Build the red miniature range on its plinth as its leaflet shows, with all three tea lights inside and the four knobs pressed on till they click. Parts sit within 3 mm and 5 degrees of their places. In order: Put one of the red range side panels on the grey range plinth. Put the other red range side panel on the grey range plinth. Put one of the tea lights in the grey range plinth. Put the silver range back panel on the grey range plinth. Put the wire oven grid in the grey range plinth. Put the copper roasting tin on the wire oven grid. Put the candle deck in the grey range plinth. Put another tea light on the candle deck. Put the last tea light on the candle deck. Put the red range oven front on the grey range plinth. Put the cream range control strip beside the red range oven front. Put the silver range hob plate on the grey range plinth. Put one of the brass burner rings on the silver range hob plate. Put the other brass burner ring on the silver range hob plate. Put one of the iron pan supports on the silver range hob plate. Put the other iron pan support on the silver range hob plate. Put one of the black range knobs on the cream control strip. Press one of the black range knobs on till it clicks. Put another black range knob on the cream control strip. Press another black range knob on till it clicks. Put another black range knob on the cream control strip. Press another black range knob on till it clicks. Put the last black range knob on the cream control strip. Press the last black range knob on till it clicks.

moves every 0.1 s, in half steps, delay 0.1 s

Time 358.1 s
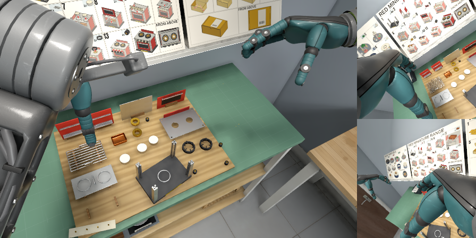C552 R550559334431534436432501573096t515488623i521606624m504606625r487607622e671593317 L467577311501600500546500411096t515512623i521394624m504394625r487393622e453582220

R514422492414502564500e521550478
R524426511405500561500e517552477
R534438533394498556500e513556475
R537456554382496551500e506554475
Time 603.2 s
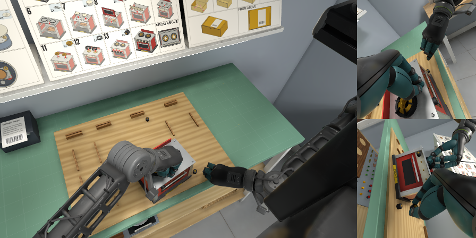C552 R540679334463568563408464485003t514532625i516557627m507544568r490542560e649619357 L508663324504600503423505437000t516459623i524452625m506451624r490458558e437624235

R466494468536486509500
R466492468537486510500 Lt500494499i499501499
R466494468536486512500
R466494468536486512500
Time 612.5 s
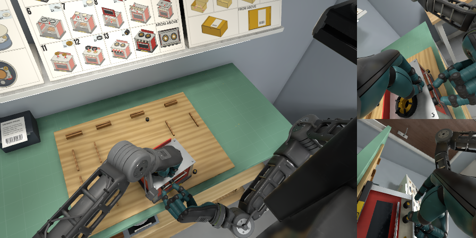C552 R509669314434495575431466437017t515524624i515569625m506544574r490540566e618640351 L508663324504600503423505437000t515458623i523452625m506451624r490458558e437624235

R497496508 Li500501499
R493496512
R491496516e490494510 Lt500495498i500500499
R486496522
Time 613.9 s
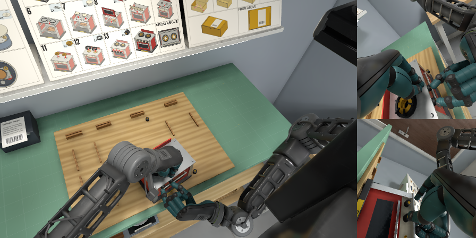C552 R509669315435495576430466438017t515525624i515569625m506544574r490540566e617640351 L508663324504600503423505437000t515458623i523452625m506451624r490458558e437624235

R513502489t500504500i500496500
R519506494504496495500t500505500
R522510504506494492500i500496500
R522510511508492489500t500505499i500497500m500500499r500500499 Li500501499
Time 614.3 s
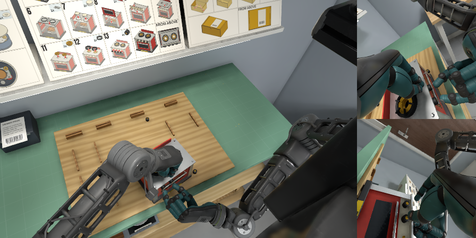C552 R511669313434495575430468436012t515528625i515566625m506544574r490540566e619639352 L508663324504600503423505437000t515458623i523452625m506451625r490458558e437624235

R519510511508492489500t500501500i500501500m501500500r500499500 Lt500495498
R521510513508494489500t500505499i500496499m500500499r500500499 Li500500499
R519510511507494490500t500499500i500499500m500500501r500500501
R507506515 Lt499496498
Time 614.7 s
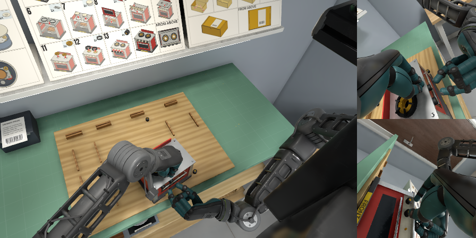C552 R514671315430496571431476431008t515531624i515564625m507543574r490540566e623636355 L508663324504600503423505437000t515458623i523452625m506451625r490458558e437624235

R493502520 Lt500495499
R486500522e490490510
R487500521e489492509
R490500510 Li500501499
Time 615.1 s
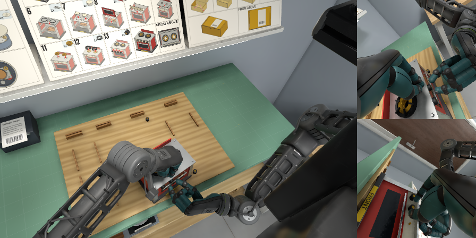C552 R512672320429496570432479430009t515529624i515564625m506543575r490540567e622633357 L508663324504600503423505437000t515458623i523452625m506451624r490458558e437624235

R496500499 Lt500494499
hold
Ri500502500 Li499501499
Rt500504500i500497501
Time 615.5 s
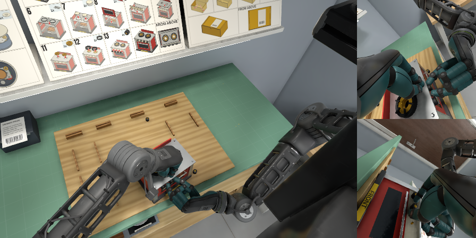C552 R511671320429496570432479430008t515529624i516562625m506543575r490540567e622633357 L508663324504600503423505437000t515458623i524452625m506451624r490458558e437624235

Ri500498501
Rt500504500i500496500
Rt500499500i501494500 Li500501499
Rt500499500i501494500 Lt500495498
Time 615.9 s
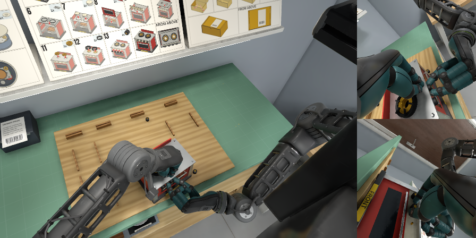C552 R511671320429496570432479430005t515531625i516559626m506543575r490540567e622633357 L508663324504600503423505437000t515458623i523452625m506451624r490458558e437624235

Rt500503499i500498499 Li500500499
Rt500509498i500497498m500500498r500500498
Rt500508498m500500497r500500497
Ri501496499m500500497r500500497 Lt500495499
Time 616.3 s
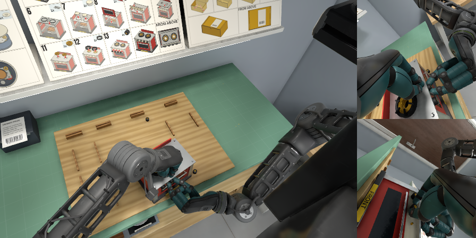C552 R511671320429496570432479430004t515532624i516558625m506544573r490540565e622633357 L508663324504600503423505437000t515459623i523452625m506451624r490458558e437624235

R504502498m500500497r500500497 Li500501499
R506500495i501495499m500500497
R506500495m500500497r500501498 Lt500494499i499501499
hold
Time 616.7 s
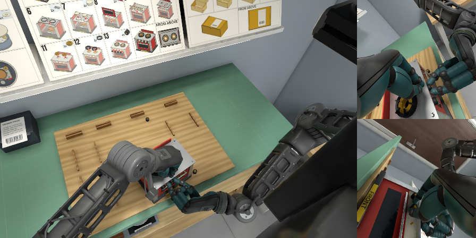C552 R511671320429496570432479430004t515532624i516558626m507544569r490541561e622634357 L508663324504600503423505437000t515458623i523452625m506451624r490458558e437624235

R505502496t501507499r500501499
Ri501494498m500500499r500500499
Rt500506499i500496499r500500499
Rt500502499i500499499
Rt500499499i500501500m500500501r500500501
Rt500497499i500503500 Li500501499
Rt500495500i500505500
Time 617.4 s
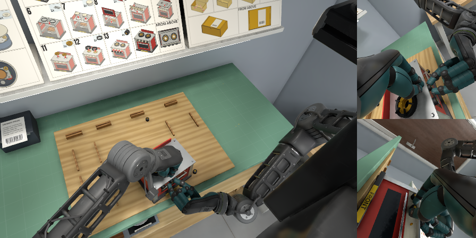C552 R512672319429496570432479430006t515530624i516559626m507544569r490541561e622634357 L508663324504600503423505437000t515458623i523452625m506451624r490458558e437624235

Rt500496500 Lt500495498i500500499
Rt500501500i499505500m500500502r500499502
Rt500502500i499503500r500499503
Rm500500502r500499504 Lt500495499
